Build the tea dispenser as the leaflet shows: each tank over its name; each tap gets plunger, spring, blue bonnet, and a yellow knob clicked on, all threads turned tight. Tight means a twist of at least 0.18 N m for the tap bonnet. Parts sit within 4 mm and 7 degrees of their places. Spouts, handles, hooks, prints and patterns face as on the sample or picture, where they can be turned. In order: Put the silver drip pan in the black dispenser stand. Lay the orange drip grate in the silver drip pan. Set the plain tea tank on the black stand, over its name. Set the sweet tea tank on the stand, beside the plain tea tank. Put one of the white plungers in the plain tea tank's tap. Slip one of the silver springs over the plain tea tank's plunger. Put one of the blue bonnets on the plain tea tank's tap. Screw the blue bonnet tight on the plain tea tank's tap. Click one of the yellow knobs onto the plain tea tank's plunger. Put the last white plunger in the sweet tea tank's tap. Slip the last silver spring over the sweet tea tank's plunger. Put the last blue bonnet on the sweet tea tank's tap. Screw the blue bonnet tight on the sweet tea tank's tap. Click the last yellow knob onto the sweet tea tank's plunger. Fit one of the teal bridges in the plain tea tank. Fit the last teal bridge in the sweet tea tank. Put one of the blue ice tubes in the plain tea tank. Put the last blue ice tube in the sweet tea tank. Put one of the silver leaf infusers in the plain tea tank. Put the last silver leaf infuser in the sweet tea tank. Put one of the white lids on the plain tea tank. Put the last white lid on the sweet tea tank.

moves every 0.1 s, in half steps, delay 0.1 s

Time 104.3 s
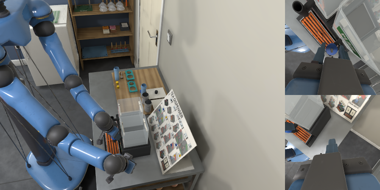C544 R491749383531582548584500445000e405711396 L465759430516595527587500450041e408700477

L498500501500492500500
L500498500500524500500
L499500498500548500500
L499498498500564500500
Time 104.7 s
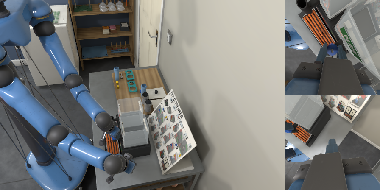C544 R491749383531582548584500445000e405711396 L466759429519595525580500440034e406703478

L499498498500570500500
L502500499500570500500
L502500499500570500500
L499500498500570500500
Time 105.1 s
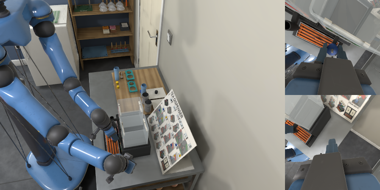C544 R491749383531582548584500445000e405711396 L466759429529595512538500407033e401714485

L499500498500570500500
L499500498500570500500
L499500498500570500500
L497500499500570500500
